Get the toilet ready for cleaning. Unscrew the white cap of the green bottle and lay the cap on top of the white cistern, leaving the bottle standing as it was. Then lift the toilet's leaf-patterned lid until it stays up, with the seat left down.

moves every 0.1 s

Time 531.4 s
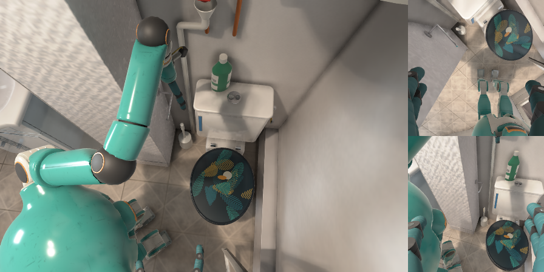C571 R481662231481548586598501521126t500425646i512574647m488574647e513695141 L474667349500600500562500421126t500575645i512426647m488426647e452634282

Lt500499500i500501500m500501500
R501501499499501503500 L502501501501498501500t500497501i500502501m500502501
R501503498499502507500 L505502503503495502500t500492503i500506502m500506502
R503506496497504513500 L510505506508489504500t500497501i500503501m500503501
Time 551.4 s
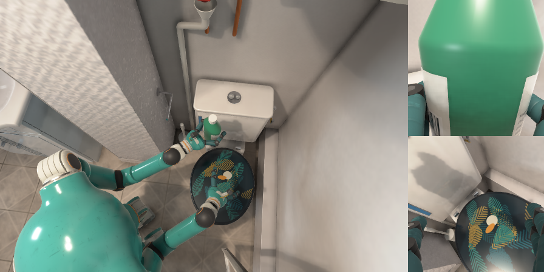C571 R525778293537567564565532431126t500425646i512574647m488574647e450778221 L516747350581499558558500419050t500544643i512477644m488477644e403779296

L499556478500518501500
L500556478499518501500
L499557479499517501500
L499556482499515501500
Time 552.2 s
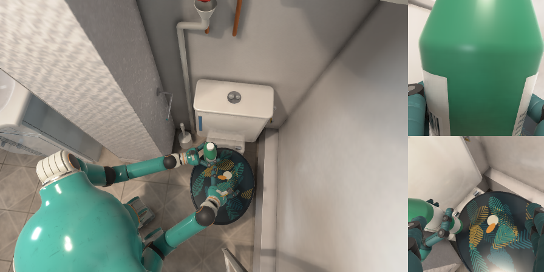C571 R525778295536568564564531430126t500425646i512574647m488574647e451778221 L516799335597499522522500403049t500544643i512477644m488477644e389781301

R498504520495502504500e520499507 L500552500e522499487
R498507531492503506500e529496515 L500549500e526497491
R498510541490504508500e528489530 L500541499e525496497
R497512547488504510500e529483538 L500531500
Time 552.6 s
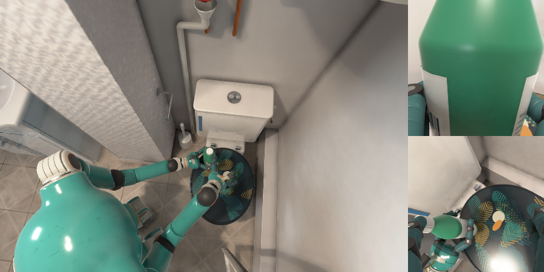C571 R524783309532579552557528423126t500425646i512574647m488574647e461776229 L516819334598499522522500402050t500544643i512477644m488477644e399780297

R495512551487504511500e532477542 L501520499
R496512549487505511500e527472545 L501511500499500501500
R491509545486506511500e519466547 L501505500
R485505540486506512500 L499505500
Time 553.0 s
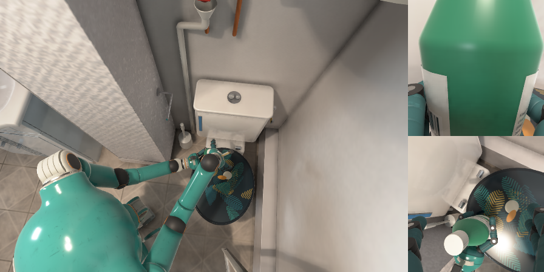C571 R522787326524591535547520414126t500425646i512574647m488574647e472764248 L516823334598499522522500402049t500544643i512477644m488477644e404778298

R478499533485506513500
R473495525484506513500
R471492519484505512500 L498505500
R473492513486505511500
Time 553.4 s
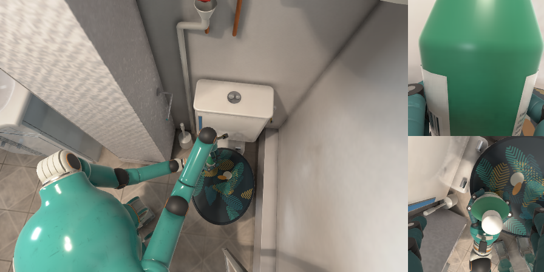C571 R510785337507599508535505406126t500425646i512574647m488574647e475745265 L517823334598499522522500402049t500544643i512477644m488477644e404778298

R481494508490504508500
R488496505494502505500
R494498503497501503500
hold
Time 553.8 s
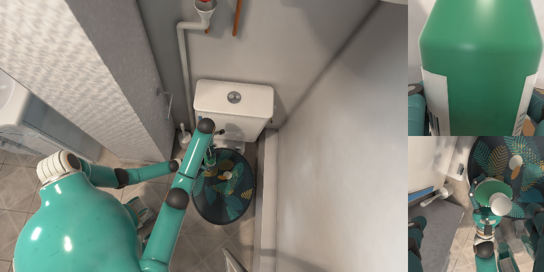C571 R506783339500600500531500405126t500425646i512574647m488574647e477735271 L517823334598499522522500402049t500544643i512477644m488477644e404778298

hold
hold
hold
R503503498
R505507496
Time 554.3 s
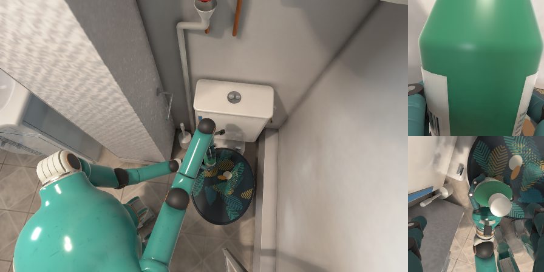C571 R506784338500600500531500405126t500425646i512574647m488574647e477736271 L517823334598499522522500402049t500544643i512477644m488477644e404778298

R507510494 Li500522494m500522494
R509512494
R508510495
R506508495
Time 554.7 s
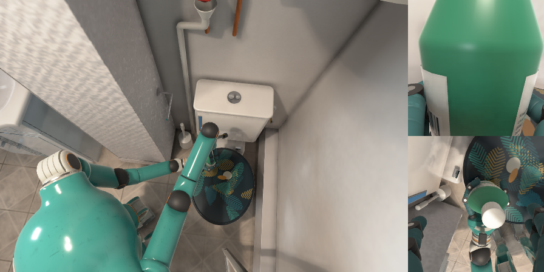C571 R509788336500600500531500405126t500425646i512574647m488574647e478738269 L517823334598499522522500402050t500544643i512477644m488477644e404778298

R503504498
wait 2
R500500500
Rt500501500
Rt500512505i500492504m500492504
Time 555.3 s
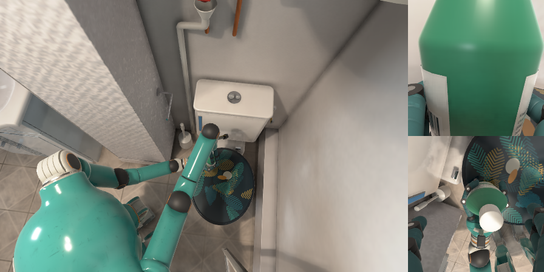C571 R510789336500600500531500405126t500425646i512574647m488574647e478739269 L517823334598499522522500402050t500544643i512477644m488477644e404778298

Rt500545511i500474509m500474509
Rt500576504i500451510m500451510
Rt500595483i500451506m500451506
Rt500574474i500458500m500458500
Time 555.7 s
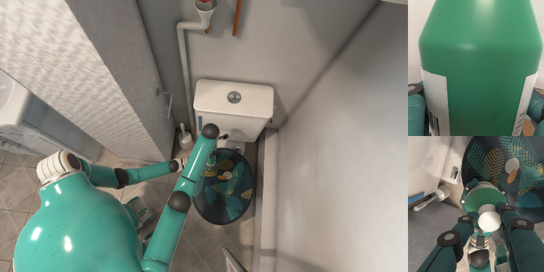C571 R510789335500600500531500405022t500499653i512535657m488540657e478739269 L517823334598499522522500402050t500544643i512477644m488477644e404778298

Rt500545476i500474498m500470498
Rt500543475i500470497m500466498
Rt500542474i500467497m500462498
Rt500529484i500478499m500472500
Rt500515494i500487500m500480501
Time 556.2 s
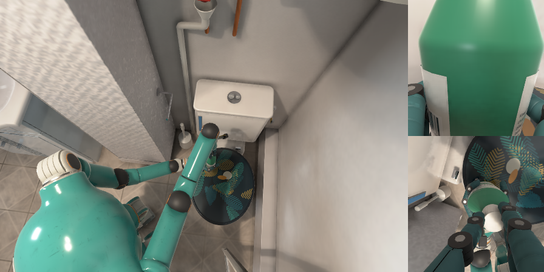C571 R510789336500600500531500405021t500503651i512539658m488545657e478739269 L517823334598499522522501402050t500544643i512477644m488477644e404778298

Rt500485504i500506499m500500499
Rt500452504i500522495m500516496
Rt500430495i500535489m500529490
Rt500437490
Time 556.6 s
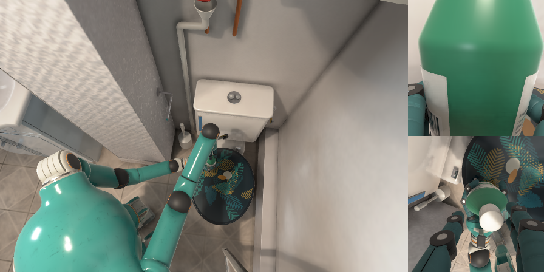C571 R510789336500600500531500405077t500462656i512555654m488556654e478739269 L516823334598499522522500402050t500544643i512477644m488477644e404778298

Ri500519493m500518493
hold
hold
R498500499m500501499
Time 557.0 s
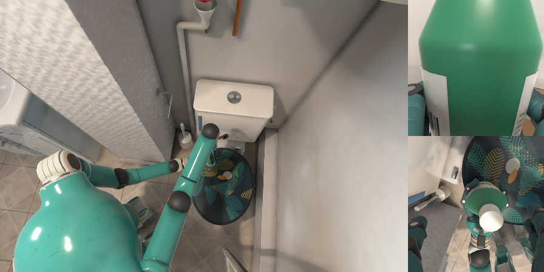C571 R510789336500600500531500405126t500425646i512574647m488574647e478739269 L517823334598499522522500402050t500544643i512477644m488477644e404778298

R497500499
hold
Rt500501500
R500500500t500501500
hold
Rt500501500
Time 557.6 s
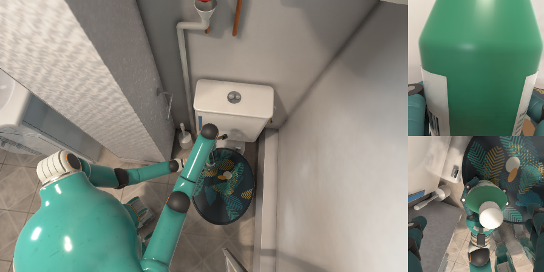C571 R509789335500600500531500405126t500425645i512574647m488574647e477740268 L516823334598499522522500402050t500544643i512477644m488477644e404778298

Rt500517507i500491504m500492504
Rt500551511i500475508m500470510
Rt500580502i500453509m500449510
Rt500596478i500446505m500449506
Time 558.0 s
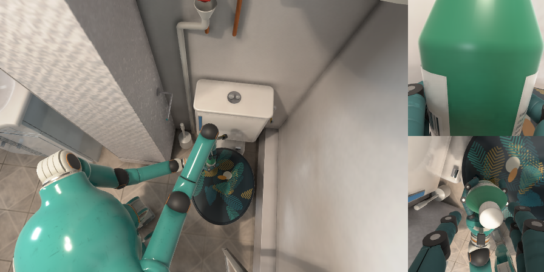C571 R509789335500600500531500405038t500486655i512542656m488540657e477740268 L517823334598499522522500402050t500544643i512477644m488477644e404778298

Rt500567475m500466501
Rt500541478i500472499
Rt500540478i500469498m500473499
Rt500543475i500464497m500469498
Rt500545472i500459496m500465497
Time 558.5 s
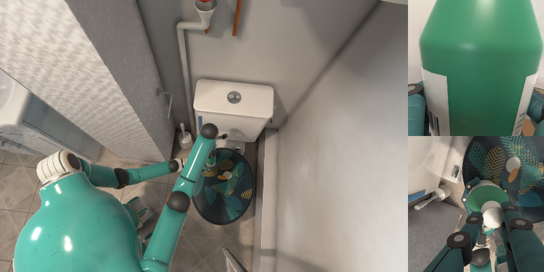C571 R509788336500600500532500405022t500503651i512543657m488542657e477740269 L517823334598499522522500402050t500544643i512477644m488477644e404778298

Rt500547469i500455495m500461497
Rt500549465i500450494m500457495
Rt500551462i500447492m500453494
R501501498500500500500t500551463i500443490m500450493
R501501498500497500500t500552460i500440488m500447491
R500501497500493500500i500437486m500444489
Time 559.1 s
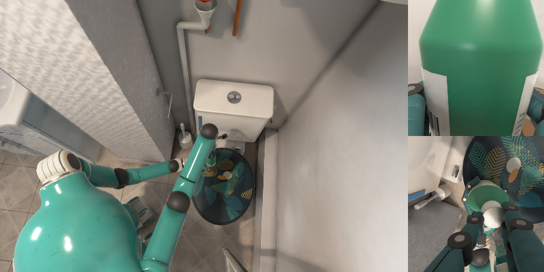C571 R509788335500600500534500406022t500503651i512542657m488541657e477740268 L517823334598499522522501402050t500544643i512477644m488477644e404778298

R500501496500489500500t500553459i500434484m500441487
R500501496500487500500t500554458i500431482m500439485
R500501497500484500500t500556456i500431481m500437483
R499501497500481499500t500557456i500432480m500437482
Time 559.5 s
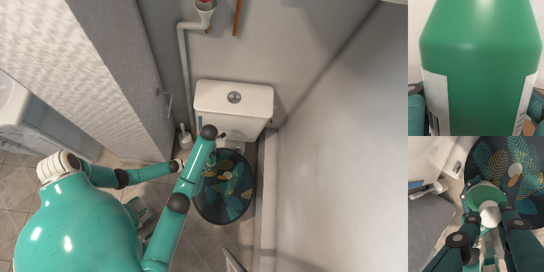C571 R508788334500600500549500413021t500499653i512538658m488535658e477742267 L517823334597499523523500403050t500544643i512477644m488477644e404778297

R499501496500477499500t500559453i500433479m500439481
R499501497500474499500t500560453i500433479
R500501497500470499500t500562452i500433478
R500501496500466499500m500442481 Lt500468493i500522495
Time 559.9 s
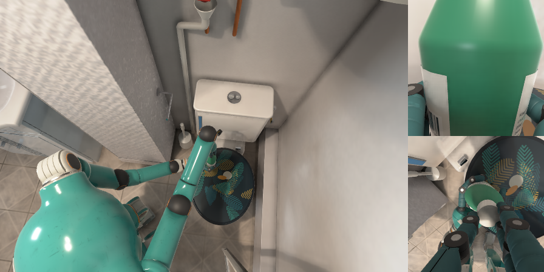C571 R507788333500600500576500434020t500496653i512536658m488532658e478744266 L517823335597499524524500403050t500544643i512477644m488477644e405778297

R500501496500461499500t500563450m500442481
R500500496500457499500t500562452
R500500495500452499500t500563450
R500500495500448499500t500563451e515506490 Li500524493
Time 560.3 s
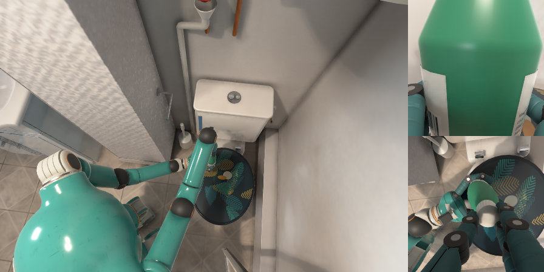C571 R507788331500600500599500490020t500496653i512535658m488532658e481746263 L517823335597499522522499403049t500542643i512475645m488476644e405778298

R501500495500446498500e517504490
R502500496501446498500
R503500497501445499500t500563450
R504500497501445499500t500563452
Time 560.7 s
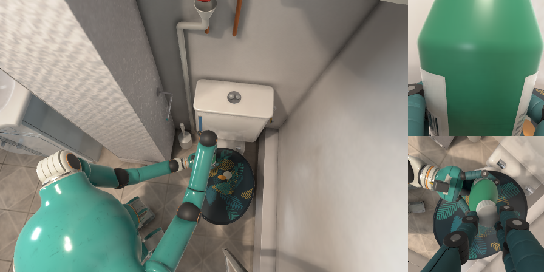C571 R508788328500600499578500563020t500496653i512535658m488531658e488747259 L516823335598499522522499402049t500542643i512476644m488477644e404778298

R504500499501446498500t500563450
R504500500501445498500t500563451
R504500501501445499500
R504500502501446499500
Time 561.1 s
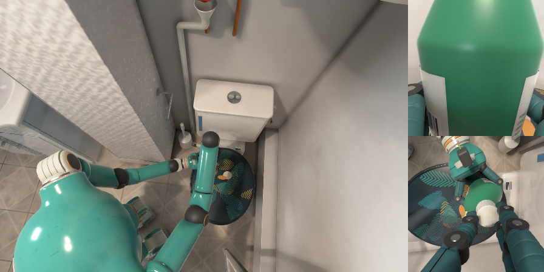C571 R510788326500600499520501598020t500496653i512535658m488531658e496746256 L516823335598499522522499402049t500542643i512476644m488477644e404778298

R504500503501446499500t500563450
R503500504501445499500t500563452
R502501504501445499500t500563450
R502501505501446500500t500563451
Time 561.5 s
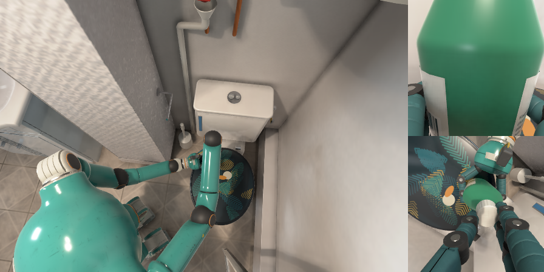C571 R513788327501600499437501578020t500496654i512535658m488531658e502741256 L516823335598499522522500402049t500542643i512476644m488477644e404779298

R501501505501446500500
R500501506501445500500
R499501506500445499500t500564450
R498501506500445499500t500563452
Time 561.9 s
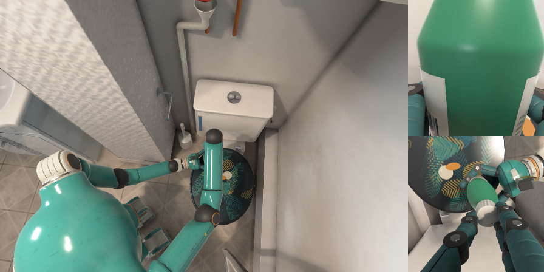C571 R514788329501600500402501520020t500495654i512535658m488531658e505736257 L516823334598499522522500402048t500542642i512476644m488477644e404779298

R497501505500445500500t500564450
R497502505500446500500t500564451
R496502504499446499500
R495502504499447499500
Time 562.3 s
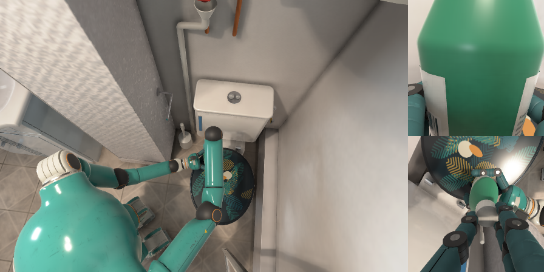C571 R513787332501600500422501437020t500495654i512534658m488530658e506731259 L516823334598499522522500402048t500542642i512476644m488477644e404778298

R496502502499455500500t500564450
R497502501500466500500t500564451
R498501499500480500500t500564450
R499499499t500564451
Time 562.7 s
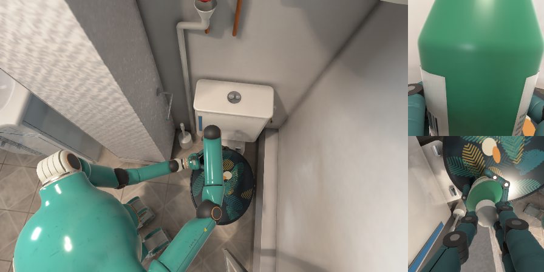C571 R512787333500600500462501407020t500495654i512534658m488530658e507729260 L517823334598499522522500402048t500542642i512476644m488477644e404778298

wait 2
Rt500564450
Rt500564451
Rt500539481i500485499m500482498
Rt500527489i500493500m500491499
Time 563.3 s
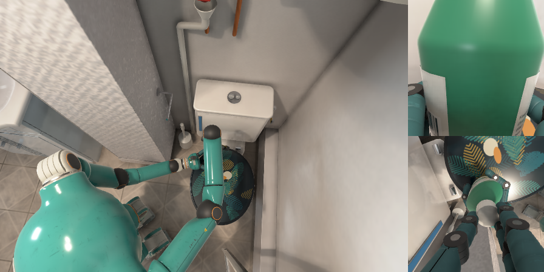C571 R512787334500600501464501407022t500497653i512537658m488533658e507729259 L516823334598499522522500402048t500542642i512476644m488477644e404778298

Rt500496501i500510498m500511498
Rt500460503i500525494m500521496
Rt500435496i500529492m500534491
Rt500439491i500528491m500531491
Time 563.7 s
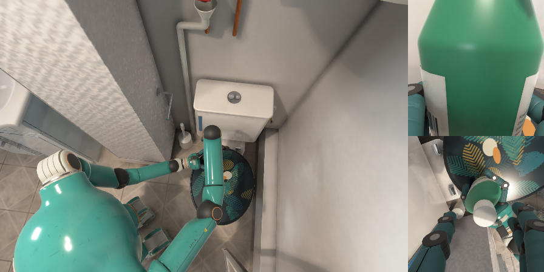C571 R512787333500600500464500407092t500451655i512561652m488558653e507729259 L517823335598499522522500402048t500542642i512476644m488477644e404778298

Ri500517493m500522492
Rt500482493
hold
R500499500t500502498i500498499m500498499
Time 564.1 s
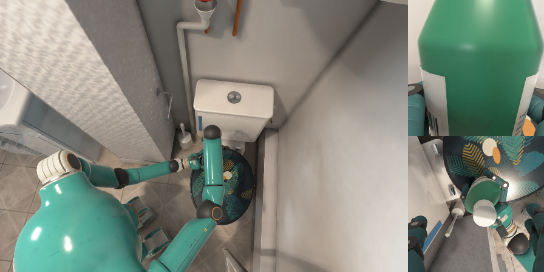C571 R512787333500600500464500407126t500425646i512573647m488573647e507729259 L517823335598499522522500402048t500542642i512476644m488477644e404778298

R500496500t500512499i500489500m500489500
R502492500500501500500i500489500m500488500
R508488498501507499500t500510499i500489499m500489499
R515486495502514498500t500507499i500490499m500489499
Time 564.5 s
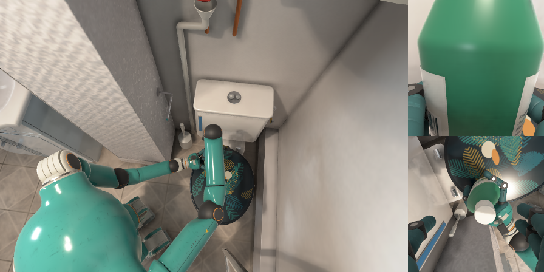C571 R514783333501600501457502410103t500439646i512559647m488559647e508728259 L517823335598499522522500402048t500542642i512476644m488477644e404778298

R527490491504524497500t500506500i500489500m500489500
R537494488505533495500t500505500i500488500m500488500
R543498487506538494500t500506500i500488500m500487500
R545499486506540494500t500508500i500488500m500488500
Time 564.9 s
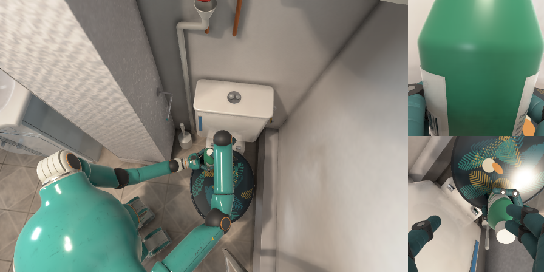C571 R530781328512599506420513441081t500446645i512545647m488544646e514730252 L517823335598499522522500402048t500542642i512476644m488477644e404778298

R547500485506541494500t500509500i500488500m500488500
R546500485507540495500t500509500i500488500m500489500
R542502483507540495500t500509500i500495500m500495500 L498502499
R533503482508540495500t500509500i500495500m500495500 L498498499
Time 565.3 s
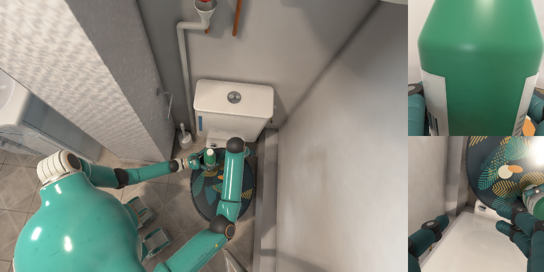C571 R548781321524597505403524497060t500457645i512534647m488534647e518731247 L516823334598500522522500402048t500542642i512476644m488477644e404778298

R520507480510540495500t500511500 L498487499
R507510479513540495500t500503500i500496500m500496500 L499472500
R498512478515540496500t500514498i500487498m500488498 L501456500
R494513478516539497500t500502500i500499500m500499500 L501449500
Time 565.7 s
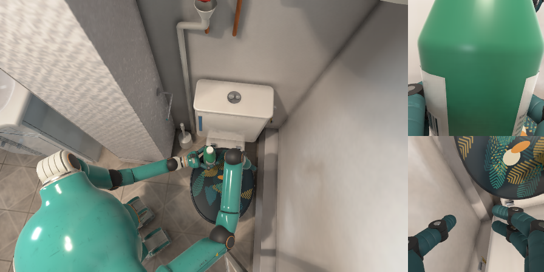C571 R551785312535594506421525556041t500468645i512526646m488526646e518741238 L516810335598500522522500402048t500542642i512476644m488477644e396780297

R491514480516538497500t500513498i500493499m500493499 L501443500
R488514480517537496500t500498501i500506501m500505501 L500439501500499500500
R486514481519537497500 L500438502500496500500
R485514481521537497500t500495501 L500438505500493500500
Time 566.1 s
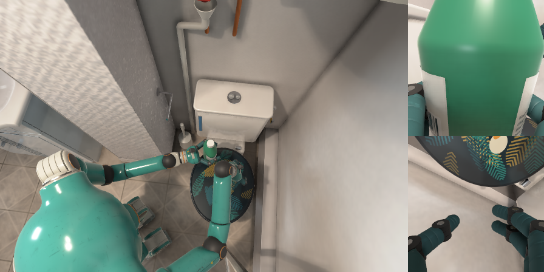C571 R546791303545589509465508593043t500469645i512530647m488529647e512754228 L516786336597500526526500403048t500542642i512476644m488477644e387781302

R485514482522536498500m500503500 L501438510500489500500e504500500
R484515483523534498500 L501438516501486500500e514500492
R484514483524534499500 L501437518501483499500e525499484
R483514482525534499500 L501437518500481500500e533497479
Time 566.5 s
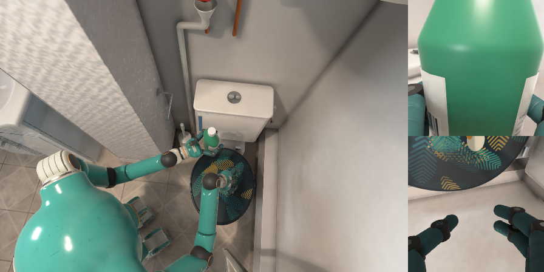C571 R540797296553583514514475596046t500468646i512531647m488531646e499768219 L516761343589500546546500411048t500542642i512476644m488477644e392781299

R482513482526532500500 L501438519500481500500e541493478
R482513482528531501500 L501438520500481500500e546489480
R483512481529531502500 L501442521500481500500e549485483
R483512480529530503500 L502448524500481500500e549482489
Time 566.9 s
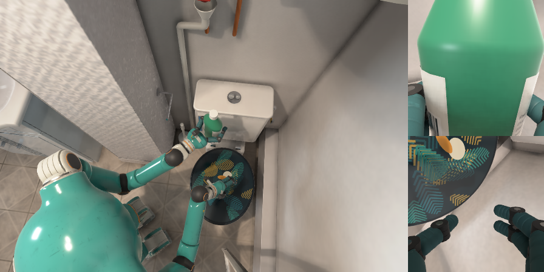C571 R532803288561577521553442562046t500468646i512531647m488531646e481777209 L516736353573500569569500427048t500542642i512476644m488477644e411777291

R482512479530529505500 L503461530500481500500e542482506
R483512479530527507500 L503474536500481500500e536482515
R483513479531526509500 L503486544500480500500e533481515
R484513479532524510500 L505494547500481500500e531480515
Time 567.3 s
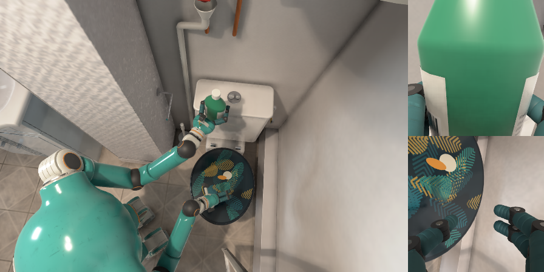C571 R525807281562573528573433513046t500468646i512531647m488531646e459782199 L516728367554500584584500446048t500542642i512476644m488477644e427769296

R484513478532523512500 L505498548500481501500e530479520
R484513477532522514500 L505499549500481501500e529476525
R484513477531522515500 L505499549500481500500
R485512476531521516500 L505500549499482500500
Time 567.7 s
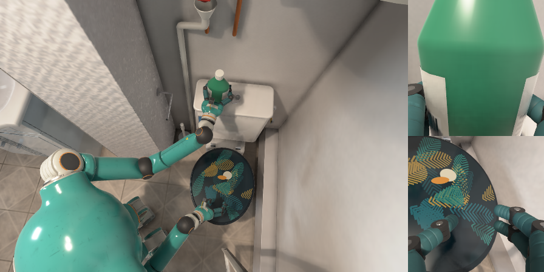C571 R517814271559568543579460454046t500468646i512531647m488531646e438779189 L518728391524499597597500476048t500542642i512476644m488477644e439759306

R485512477531521518500 L504503544499486500500
R485511477531520519500e472487479 L504507537499489500500
R485511478530520520500e482489475 L503511528499493501500
R486511479529520522500e484489478 L503512520500496501500
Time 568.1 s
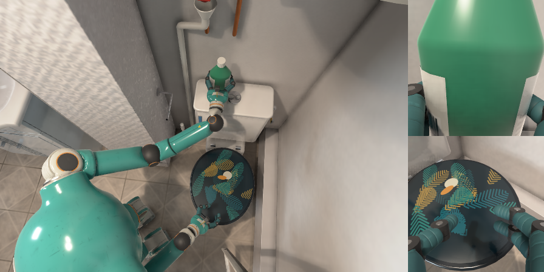C571 R510818262555564554564510424046t500468646i512531647m488531646e425774181 L519732406510500600600500490048t500542642i512476644m488477644e446748317

R486511480528520523500e486489482 L502513512
R487511481527520523500e487489485 L501511507
R488511482526520524500e488490488 L501509502
R489510483525521525500e489491491 L500507500
